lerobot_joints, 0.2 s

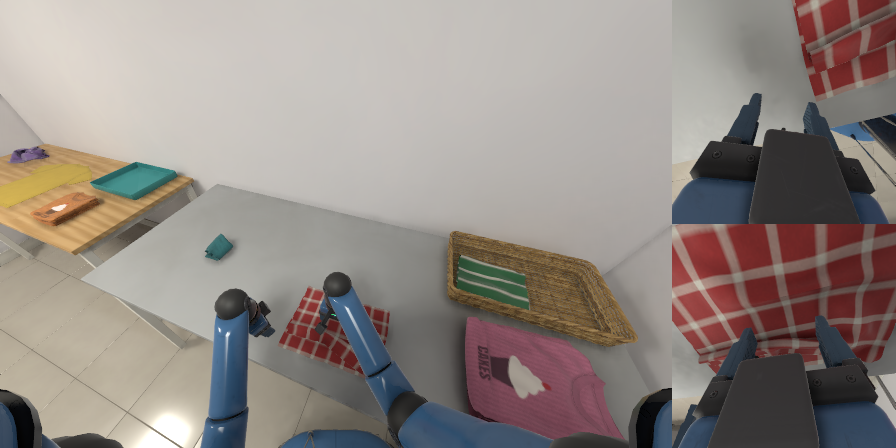R joints -29 14 97 1 -112 50, 452 -3 842, -2 0 -100, -35 -94 0, 80. L joints 6 -4 123 6 -107 -54, 437 230 877, 22 -8 -97, -76 -64 -12, 58. Torso joints 667. Base. Head 0 42. Camera 114 0 1600, 74 0 -67, 0 -100 0
{"right_j1.pos": -29.4, "right_j2.pos": 13.6, "right_j3.pos": 97.1, "right_j4.pos": 0.8, "right_j5.pos": -111.7, "right_j6.pos": 50.0, "right_grip.pos": 85, "left_j1.pos": 6.1, "left_j2.pos": -3.5, "left_j3.pos": 123.5, "left_j4.pos": 6.5, "left_j5.pos": -107.4, "left_j6.pos": -53.8, "left_grip.pos": 62, "t1.pos": 667.5, "forward.pos": 0.0, "left.pos": 0.0, "turn_left.pos": 0.0, "pan.pos": -0.1, "tilt.pos": 42.0}

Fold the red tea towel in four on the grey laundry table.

{"right_j1.pos": -29.9, "right_j2.pos": 12.4, "right_j3.pos": 96.8, "right_j4.pos": 0.3, "right_j5.pos": -109.2, "right_j6.pos": 50.3, "right_grip.pos": 85, "left_j1.pos": 6.1, "left_j2.pos": -3.5, "left_j3.pos": 123.4, "left_j4.pos": 6.5, "left_j5.pos": -107.4, "left_j6.pos": -53.8, "left_grip.pos": 62, "t1.pos": 667.5, "forward.pos": 0.0, "left.pos": 0.0, "turn_left.pos": 0.0, "pan.pos": 0.0, "tilt.pos": 42.0}
